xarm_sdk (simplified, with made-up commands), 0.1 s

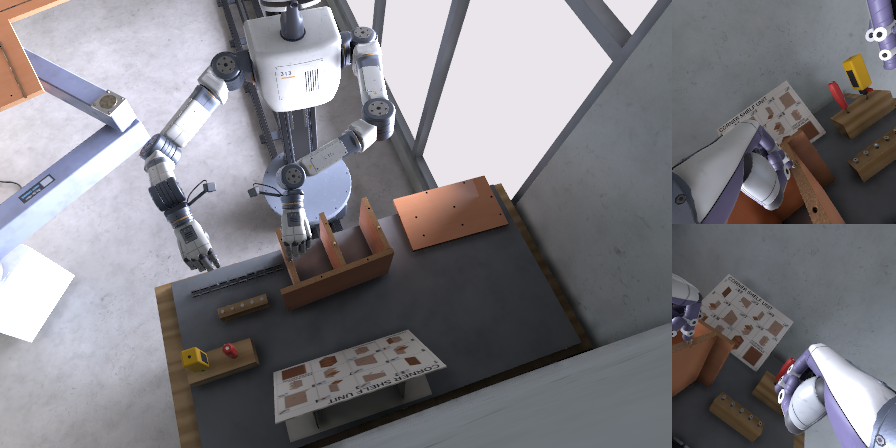R 703 -357 269, 37 18 -91, 90 19 40, 0, tips 21 44 81, 18 46 124, 6 43 74, -10 40 66, -22 39 60. L 709 -159 219, 41 -13 -90, -90 6 -42, 0, tips 21 -44 80, 17 -48 124, 6 -44 74, -10 -40 66, -22 -39 60. Base. Camera 1191 -153 1412, -41 11 -90, 25 97 0
right.set_servo_cartesian([703.4, -356.8, 269.0, 156.5, -5.0, 104.3])
right.set_gripper_position(0)
right.move_thumb(21.0, 44.0, 80.5)
right.move_index(17.7, 46.3, 124.0)
right.move_middle(6.0, 43.4, 74.2)
right.move_ring(-10.0, 40.2, 65.9)
right.move_little(-22.4, 38.7, 59.5)
left.set_servo_cartesian([709.2, -159.0, 218.8, -154.8, -5.6, -96.2])
left.set_gripper_position(0)
left.move_thumb(21.3, -44.2, 80.3)
left.move_index(17.3, -47.6, 124.3)
left.move_middle(5.9, -43.5, 74.1)
left.move_ring(-9.7, -40.3, 65.8)
left.move_little(-22.1, -38.8, 59.8)
base.move(0.0, 0.0, 0.0)

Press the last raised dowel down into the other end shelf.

right.set_servo_cartesian([707.7, -358.9, 265.4, 156.7, -5.2, 104.3])
right.move_thumb(20.9, 44.1, 80.5)
right.move_index(17.5, 47.2, 124.3)
right.move_middle(6.0, 43.3, 74.8)
right.move_ring(-10.0, 40.2, 65.8)
right.move_little(-22.2, 38.8, 60.2)
left.set_servo_cartesian([711.8, -161.8, 212.1, -156.5, -5.0, -96.2])
left.move_thumb(21.3, -44.5, 80.4)
left.move_index(18.3, -40.6, 121.7)
left.move_middle(5.9, -43.5, 74.2)
left.move_ring(-9.7, -40.7, 66.6)
